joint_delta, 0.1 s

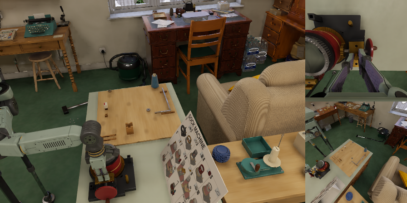R joints 77 99 -87 72 -82 95 -4, 697 -398 123, 1 1 -100, -1 -100 -1, 12. Torso joints 610. Base. Camera 839 -1047 942, 10 80 -59, 98 -17 -5

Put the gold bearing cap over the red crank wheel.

R503497498505498496506488 B500500500
